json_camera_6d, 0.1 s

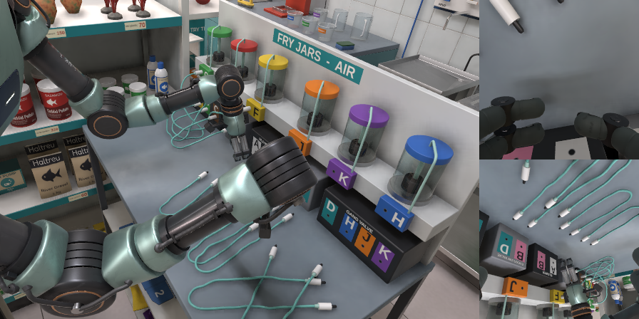R 37 64 674, -7 21 98, -100 -5 -6, 126, tips 0 -75 146, 12 74 147, -12 74 147. L -6 -18 1051, 9 77 63, -29 -58 76, 23, tips 0 21 130, 12 -19 131, -12 -19 131. Base. Camera 1516, 7 -80 -59
{"right": {"position": [0.037, 0.064, 0.674], "rotation": [-0.037, 0.977, -0.209, -0.997, -0.050, -0.058], "gripper": 0.126, "thumb": [0.000, -0.075, 0.146], "index": [0.012, 0.074, 0.147], "middle": [-0.012, 0.074, 0.147]}, "left": {"position": [-0.006, -0.018, 1.051], "rotation": [-0.952, 0.252, -0.173, -0.292, -0.585, 0.757], "gripper": 0.023, "thumb": [0.000, 0.021, 0.130], "index": [0.012, -0.019, 0.131], "middle": [-0.012, -0.019, 0.131]}, "base": [0.000, 0.000, 0.000]}

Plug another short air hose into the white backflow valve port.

{"right": {"position": [0.037, 0.064, 0.673], "rotation": [-0.037, 0.977, -0.208, -0.997, -0.050, -0.058], "gripper": 0.126, "thumb": [0.000, -0.075, 0.146], "index": [0.012, 0.074, 0.147], "middle": [-0.012, 0.074, 0.147]}, "left": {"position": [-0.011, -0.016, 1.048], "rotation": [-0.942, 0.271, -0.199, -0.325, -0.580, 0.747], "gripper": 0.023, "thumb": [0.000, 0.022, 0.130], "index": [0.012, -0.020, 0.131], "middle": [-0.012, -0.019, 0.131]}, "base": [0.000, 0.000, 0.000]}
